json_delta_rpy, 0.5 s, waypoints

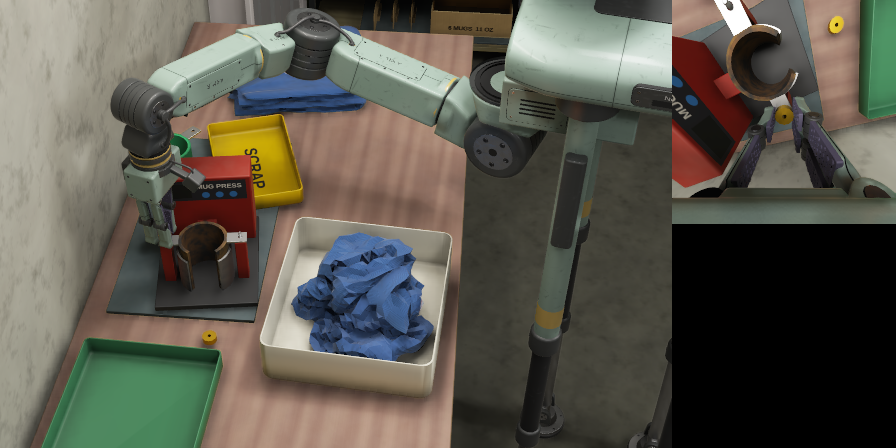R 717 289 130, 0 0 -100, 10 100 0, 21. Base. Camera 31 1442 1354, 24 -69 -68, -95 -30 -2

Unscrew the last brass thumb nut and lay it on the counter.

{"arm": {"rotation": {"roll": 0.0, "pitch": -0.1, "yaw": 61.9}, "grip": 0.15}}
